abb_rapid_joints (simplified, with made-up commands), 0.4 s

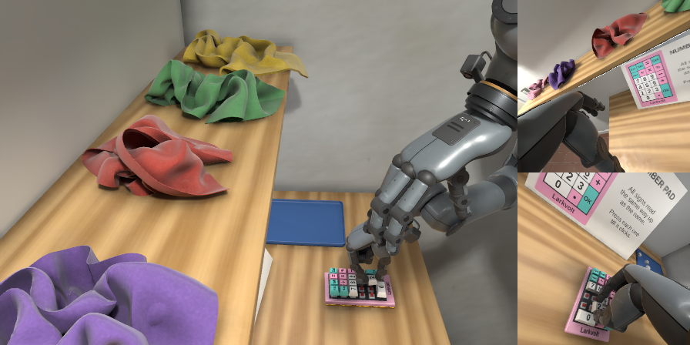R joints -21 20 -19 128 -12 -90 57, 376 -281 58, -17 8 -98, 76 -63 -18, 4, tips 16 30 124, 24 58 125, 6 44 73, -13 40 64. L joints 89 52 -59 109 -112 93 -107, 500 0 393, 0 0 -100, -100 0 0, 96, tips 17 13 122, 29 -106 123, 6 -107 125, -18 -107 121. Torso joints 727. Camera 825 399 715, -27 -84 -47, -95 32 -3
T_ROB_R: MoveAbsJ [-21.1,19.6,-19.2,128.0,-12.5,-90.0,57.4], v10, fine, tool0;
T_ROB_R: g_MoveTo 3.9;
T_ROB_R: Set_thumb [16.3,30.2,123.9];
T_ROB_R: Set_index [24.4,57.6,124.9];
T_ROB_R: Set_middle [5.6,43.5,72.9];
T_ROB_R: Set_ring [-13.1,40.1,64.4];
T_ROB_L: MoveAbsJ [88.8,52.1,-58.5,108.7,-112.1,92.8,-107.4], v10, fine, tool0;
T_ROB_L: g_MoveTo 96.0;
T_ROB_L: Set_thumb [16.8,12.6,122.0];
T_ROB_L: Set_index [29.1,-106.0,123.5];
T_ROB_L: Set_middle [5.6,-106.9,124.6];
T_ROB_L: Set_ring [-18.0,-107.0,121.0];
Set_torso [726.6];

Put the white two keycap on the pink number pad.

T_ROB_R: MoveAbsJ [-21.4,19.4,-19.3,126.7,-13.4,-88.5,58.5], v30, fine, tool0;
T_ROB_R: g_MoveTo 1.1;
T_ROB_R: Set_thumb [16.7,31.9,123.6];
T_ROB_R: Set_index [24.5,55.6,124.3];
T_ROB_R: Set_middle [5.6,43.5,72.8];
T_ROB_R: Set_ring [-13.1,40.2,64.3];
